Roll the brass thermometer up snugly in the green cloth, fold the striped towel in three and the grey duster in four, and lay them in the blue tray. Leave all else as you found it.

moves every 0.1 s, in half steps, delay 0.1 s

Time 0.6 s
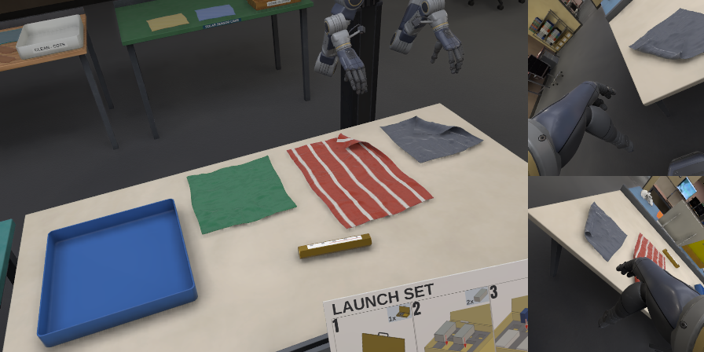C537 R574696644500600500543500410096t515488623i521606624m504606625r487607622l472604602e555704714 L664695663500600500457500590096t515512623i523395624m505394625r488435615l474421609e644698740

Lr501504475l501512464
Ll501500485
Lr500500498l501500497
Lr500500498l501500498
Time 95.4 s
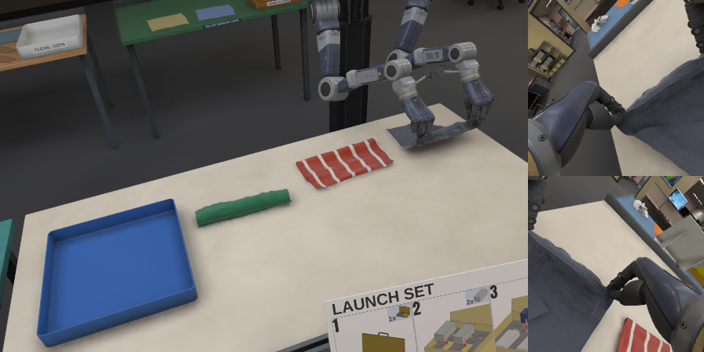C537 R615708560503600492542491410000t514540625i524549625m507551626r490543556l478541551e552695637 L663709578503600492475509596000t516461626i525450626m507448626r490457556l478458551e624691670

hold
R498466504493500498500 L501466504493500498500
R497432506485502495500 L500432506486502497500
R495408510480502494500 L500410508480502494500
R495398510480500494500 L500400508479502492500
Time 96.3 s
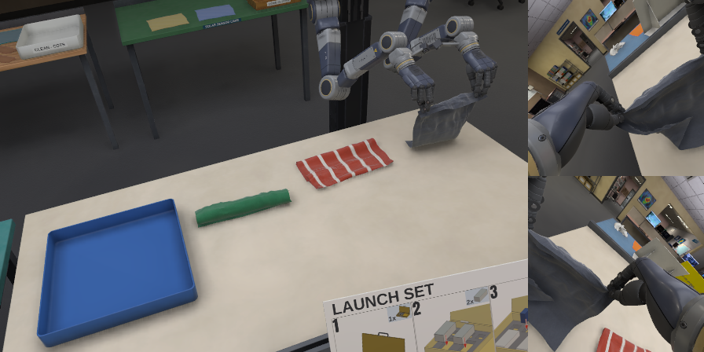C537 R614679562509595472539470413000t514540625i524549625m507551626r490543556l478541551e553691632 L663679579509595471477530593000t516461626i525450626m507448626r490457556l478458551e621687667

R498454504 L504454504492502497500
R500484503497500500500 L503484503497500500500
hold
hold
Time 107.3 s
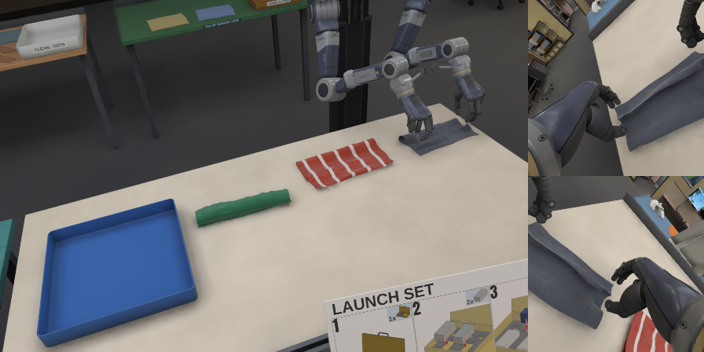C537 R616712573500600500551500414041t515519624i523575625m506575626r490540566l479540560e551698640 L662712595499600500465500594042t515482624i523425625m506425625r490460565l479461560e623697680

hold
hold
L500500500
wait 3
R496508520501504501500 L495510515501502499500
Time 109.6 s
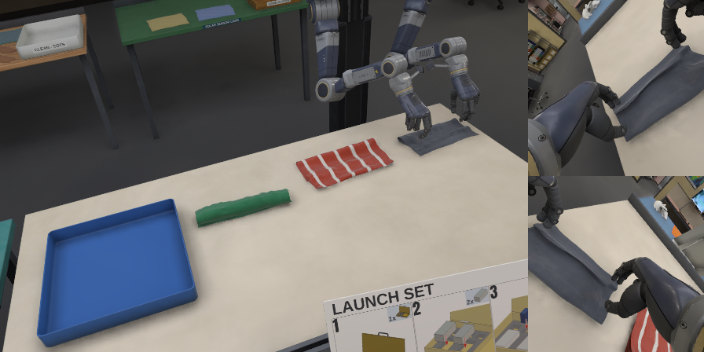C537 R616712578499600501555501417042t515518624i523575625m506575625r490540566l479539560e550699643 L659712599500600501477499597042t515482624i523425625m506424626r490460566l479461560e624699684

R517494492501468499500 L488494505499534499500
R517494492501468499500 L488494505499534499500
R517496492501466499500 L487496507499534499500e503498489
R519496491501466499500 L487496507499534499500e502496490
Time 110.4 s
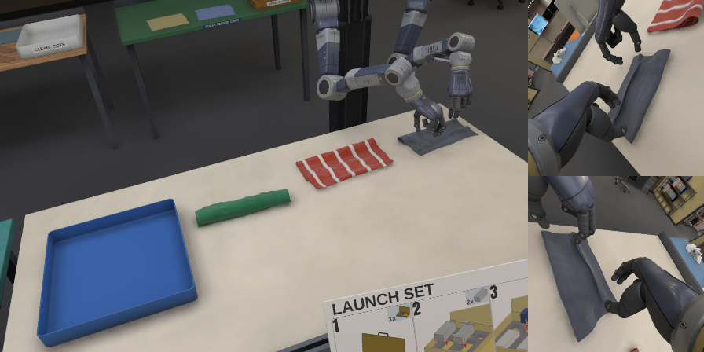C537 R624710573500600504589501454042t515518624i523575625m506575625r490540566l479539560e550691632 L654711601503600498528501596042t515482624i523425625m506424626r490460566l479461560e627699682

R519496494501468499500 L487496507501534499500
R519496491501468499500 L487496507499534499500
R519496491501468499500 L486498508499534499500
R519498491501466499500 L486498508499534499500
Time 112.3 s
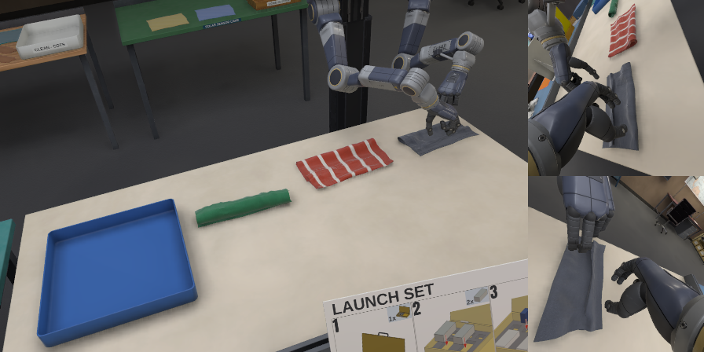C537 R632710569500600506600500501042t515518624i523575625m506575625r490540566l479539560e559677620 L648710603504600496571500570042t515482624i523425625m506424626r490460566l479461560e631697676

R530522530500470500500 L467524482500532500500e496490484
R537528534500462500500 L460528477500536500500e499490482
R535530533499464501500 L463530477499534499500
R531534531499468501500 L465534480499532499500
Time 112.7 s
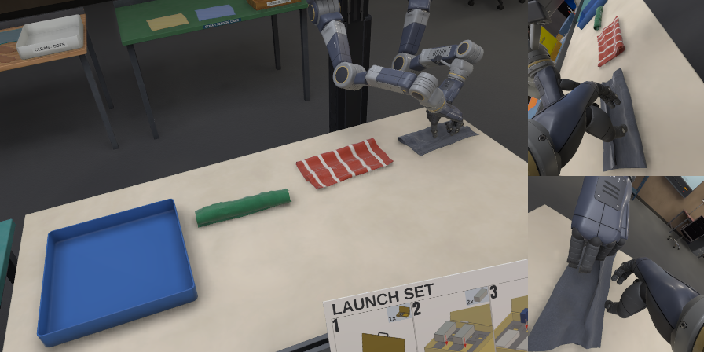C537 R639715574498600506597500523042t515518624i523575625m506575625r490540566l479539560e564675619 L641715599503600495585500553042t515482624i523425625m506425626r490460566l479461560e631696673

R524538526500472500500 L471538486500528500500
R515538516500484500500 L482540492500516500500
R504536507 L494536497
R500522503 L499522501
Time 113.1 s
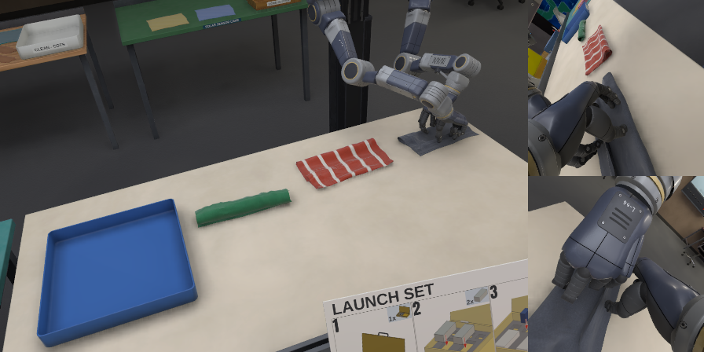C537 R643723578497600505592501539042t515518624i523575625m506575625r490540566l479539560e571672619 L636724596503600495592499538042t515482624i523425625m506425626r490460566l479461560e632695671

R497510503500500500500
Li501499501m500499500
Rm500502501
Rt500505500i500497500m500498501 Lt500496500i501502501m500504500
Rm500497501 Lt500495500i500504500m500505500
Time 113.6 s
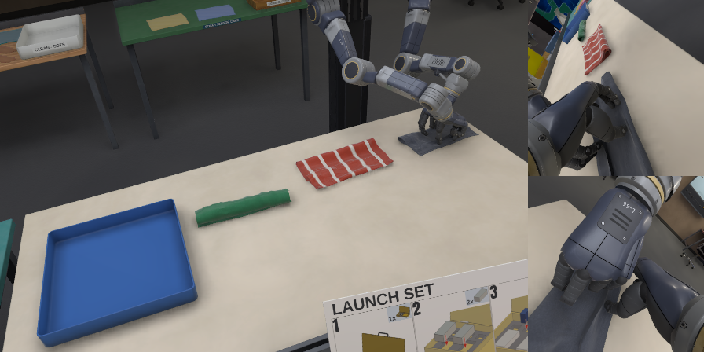C537 R644724578498600505592500539041t515518624i523575625m506574624r490540566l479539560e572672620 L636724596502600494592500539042t515482624i523426625m506425625r490460566l479461560e632695672

Ri500497501 L503508503501500499500t500495500i500505500m500505500
Rt500505500i500497501m500496501 Lt500495500i500505500m500505500
Rt500505500i500496500m500496501 L504508504t500495500i500505500m500505500
Ri500494500 Li500505500m500505500
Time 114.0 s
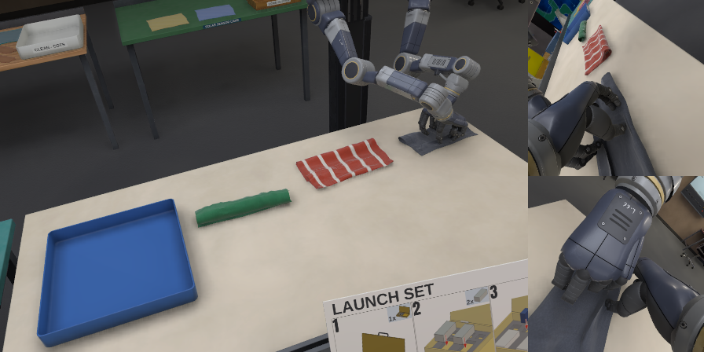C537 R644724578498600505592500539035t515521624i523571626m506571625r490540566l479539560e572672620 L635724596502600494592501539033t515477624i523429625m506430625r490460566l479461560e632695672

Rt500505500i500494500m500496501 Lt500495500i500505500m500505500
Rt500505500i500495500m500496501 Lt500495500i500504500m500505500
Rt500505500i500494500m500496501 Lt500495500i500504500m500505500
Rt500505500i500494500m500496501 Lt500495500i500504500m500506500
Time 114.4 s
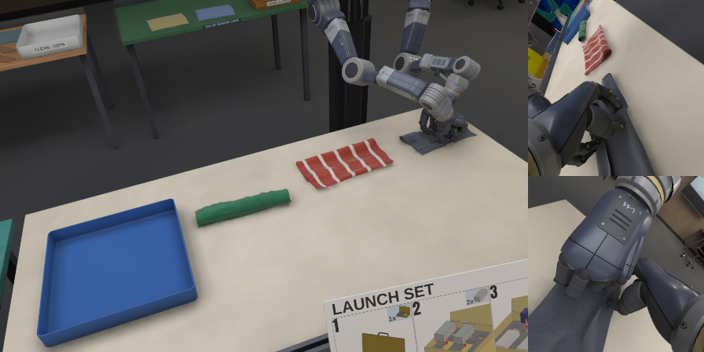C537 R644724578498600505592500539024t515526625i523565626m506565625r490540566l479539560e572672620 L635724596502600494592501539022t515472625i523434625m506437626r490460566l479461560e632695672

Rt499506500i500494500m500496501 Lt500495500m500506500
Ri500493499m500496500 Lt500495500i501504501m500506500
Rt499505499i500493499m500496500 Lt501494500m500506500
Rt499506500i500494500m500496501 Lt501494499i500504500m500506499
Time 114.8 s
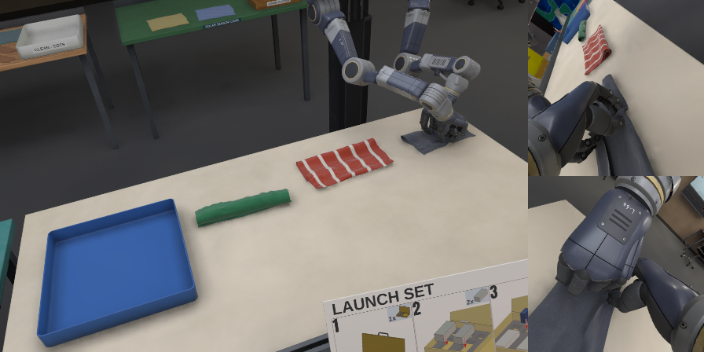C537 R644724578498600505592500539013t516531625i523559626m506559625r490540566l479539560e572672620 L636724596502600494592500539012t514467625i523439625m506443626r490460566l479461560e632695672

Ri500495500m500496501 Lt500493500i500505500m500507499
Ri500495500m500496501 Lt500494499i500505500m500502499
Rt499505499i500493499m500495500 Lt500497499i500505500
Rt499502499m500495500 Li500506499
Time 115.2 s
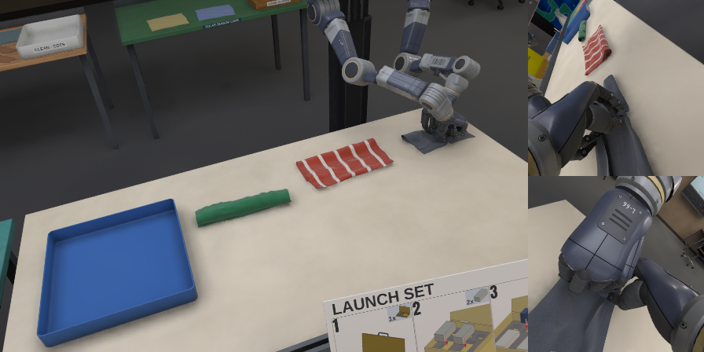C537 R644724578498600505592500539005t516534625i524553626m506555625r490540566l479539560e572672620 L635724596502600494592500539007t514466626i524443626m506445627r490460566l479461560e632695672

Rt500508498i499497499m500498499 Lt501490498i500503499m500505498
Rt500514496i498495498m499496498r500500498l500501498 Lt502484496i499504498m500508497r500500498l500500498
Rt501520494i497493497m499495497r500500497l501500497 Lt502479493i498506497m499510495r500500497
Rm499494497 Lt503479493l501500497
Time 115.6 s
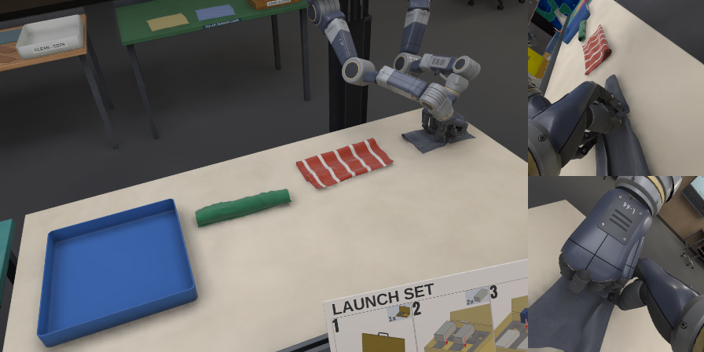C537 R644724578498600505592500539002t516534625i524551626m506553625r490540565l479539559e572672620 L636724596502600494592500539005t514465626i524446625m507444626r490460566l479461560e632695672

Rr500500497l501500497 Lr500500497
Rr500500497 Lt504482494r500500497l501499497
Rl500500497
Rr499500497l500500498 Lr500500497l500500498
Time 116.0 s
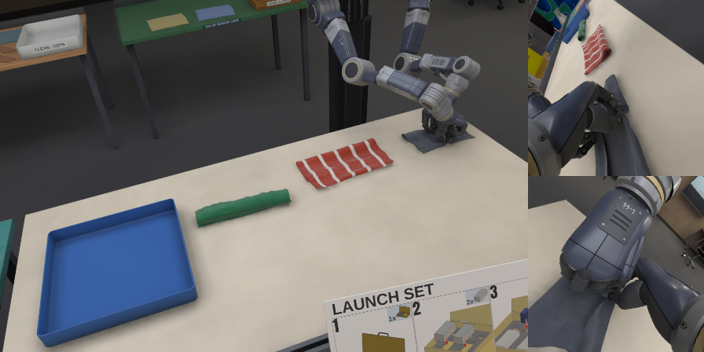C537 R644724579497600505592500539001t516536625i523551626m506553625r491540561l479539556e572672620 L636724596503600494592500539000t512462624i523447625m506446625r490460562l479460556e632695672

Rl500500498 Lr500499497l500500498
Rr500501497l500501498 Ll500500498
Rr500501498 Lr500499498l500499498
Rr500501498l500501498 Lr500499498l500499498
Rr500501499l500501499
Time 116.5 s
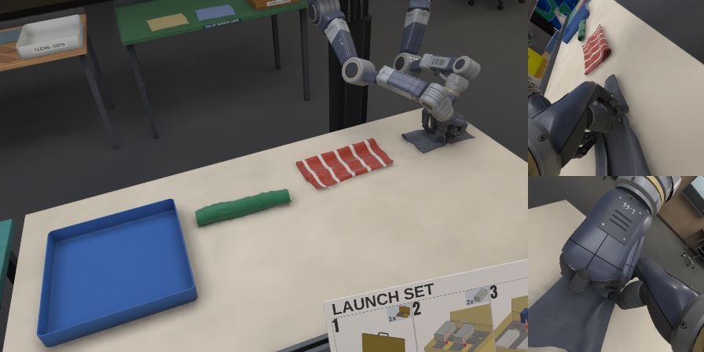C537 R644724579497600505592500539001t516536625i523551626m506553625r490541557l479540552e572672620 L636724596503600494592500539000t512462624i523447625m506446625r490459557l478459552e632695672

Lr500499499
Rr500501499l500501499 Lr499499499l500499499
Rr499501499
Lr499499499
Rr499501499
Lr500499500
Rr500501500
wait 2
R497486500 L501484504
R497460500 L501458504
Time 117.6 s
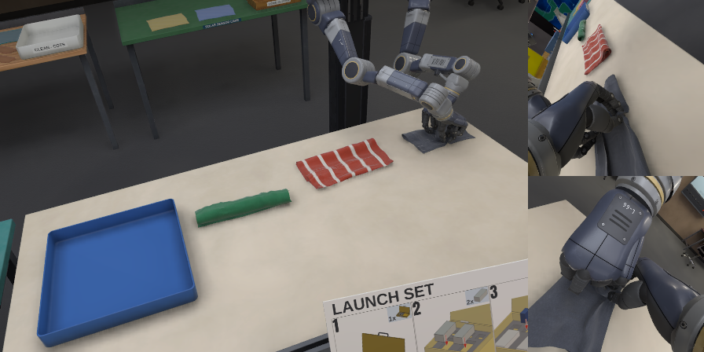C537 R643724579497600505592501539001t515536625i523551626m506553625r490543556l478542551e572672620 L636724596503600494592500539000t512462624i523447625m506446625r490457556l478458551e632695672

R500428500 L500426503
R500406503 L498406504e489470464
R498398504 L498400504e488462457
R499404501 L498404504e493460457
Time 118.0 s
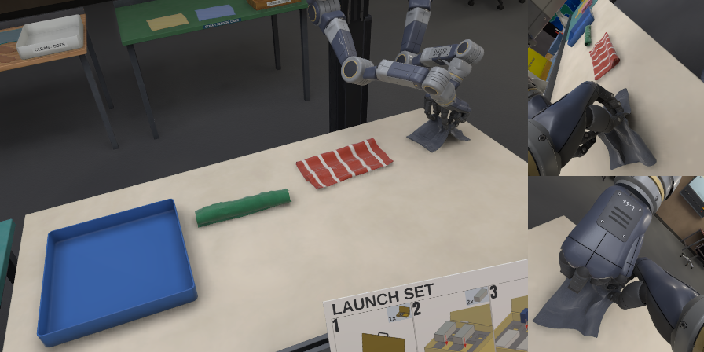C537 R644708578497600505592501539000t515537625i523551626m506553625r490543556l478542551e571670618 L636707596503600494592500539000t512461624i523447625m506446625r490457556l478458551e631692667

R499428501 L501426501e501470466
R500450503 L501446499499500501500e539494480
R501458501 L501458501e575512490
R501466501 L500472506501500501500e567510496
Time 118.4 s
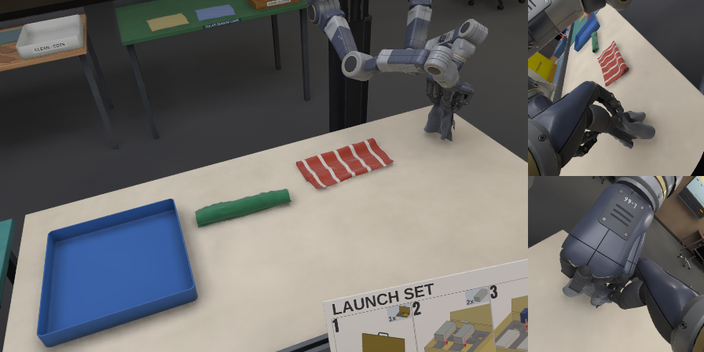C537 R643693578497600505592501539000t515537625i523551626m506553625r490543556l478542551e571664615 L636692596503600493592500539000t512461624i523447625m506446625r490457556l478458551e633686660

R501484504 L500486506e533502497
hold
hold
hold
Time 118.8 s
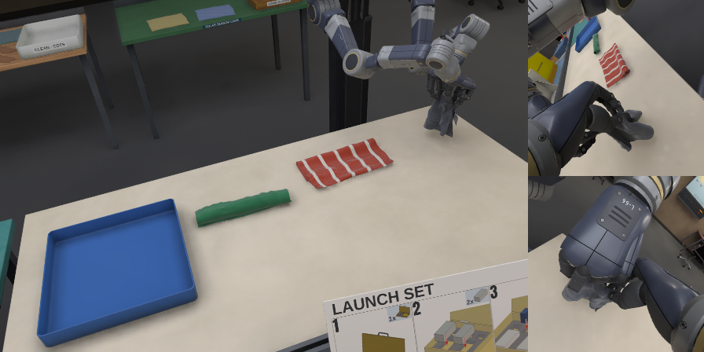C537 R644690578497600505592501539000t515537625i523551626m506553625r490543556l478542551e572662614 L636689596502600494592500539000t512461624i523447625m506446625r490457556l478458551e642688660

L499500501
hold
hold
hold
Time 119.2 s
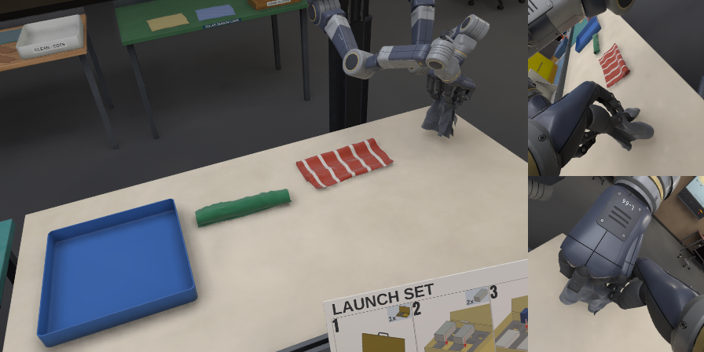C537 R644690578497600505592501539000t515537625i523551626m506553625r490543556l478542551e572662614 L636690596502600494592500539000t512461624i523447625m506446625r490457556l478458551e642688660

hold
hold
hold
hold
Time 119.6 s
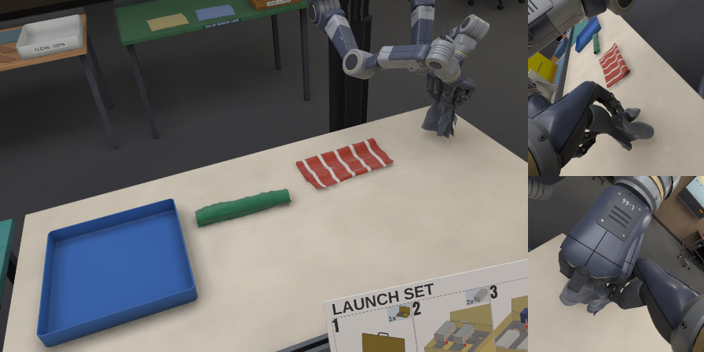C537 R644690578497600505592501539000t515537625i523551626m506553625r490543556l478542551e572662614 L636690596502600494592500539000t512461624i523447625m506446625r490457556l478458551e642688660

hold
hold
hold
hold
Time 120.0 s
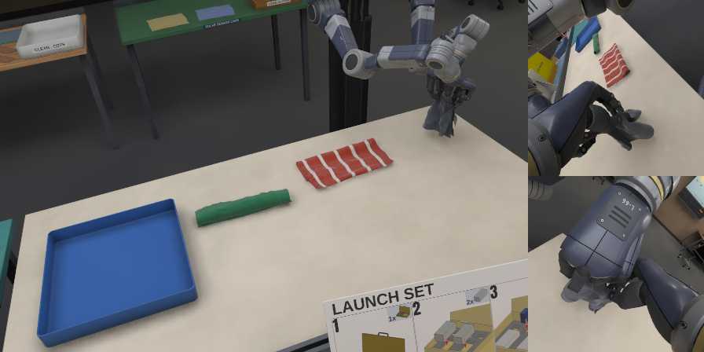C537 R644690578497600505592501539000t515537625i523551626m506553625r490543556l478542551e572662614 L636690596502600494592500539000t512461624i523447625m506446625r490457556l478458551e642688660

hold
hold
hold
hold
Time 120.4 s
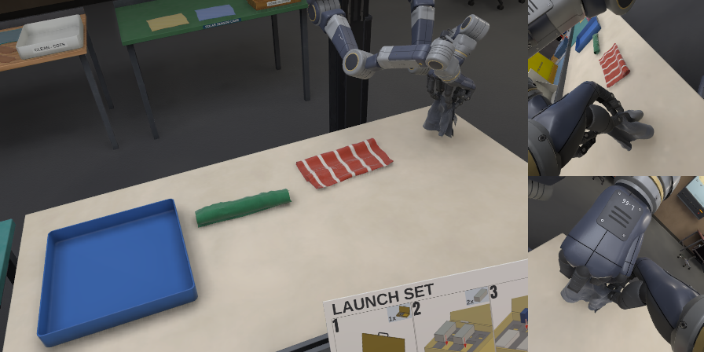C537 R644690578497600505592501539000t515537625i523551626m506553625r490543556l478542551e572662614 L636690596502600494592500539000t512461624i523447625m506446625r490457556l478458551e642688660

hold
hold
R504486516500504500500 L508486517499502499500e555508504
R509474533500506500500 L516472535499506499500e603512511
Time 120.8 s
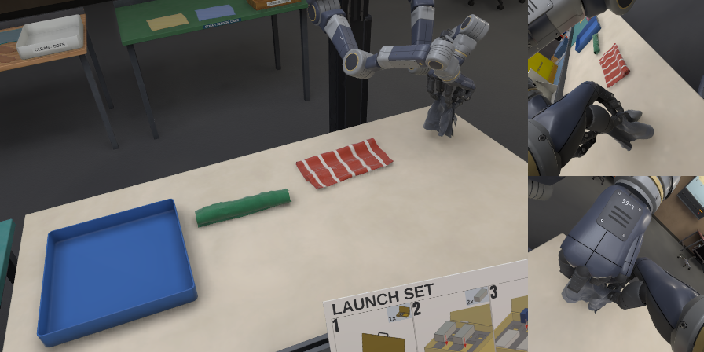C537 R644689579497600505592501538000t515537625i523551626m506553625r490543556l478542551e572662614 L636689596502600494592500538000t512461624i523447625m506446625r490457556l478458551e642688660

R515466546500508500500e491512502 L522466548500510500500e618502513
R516462550500510500500 L522462553501512501500e611492515
R512464546500510500500 L521464549501510501500e593486515
R510470537500508500500 L515472540501508501500e570484511
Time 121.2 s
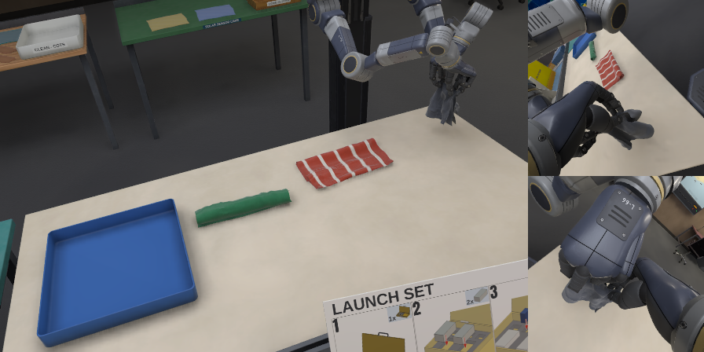C537 R647682588498600505595501532000t515537625i523551626m506553625r490543556l478542551e570665615 L641682606502600493595500532000t512461624i523447625m506446625r490457556l478458551e665689662

R506482521 L508484523e539490507
hold
L499498501
hold
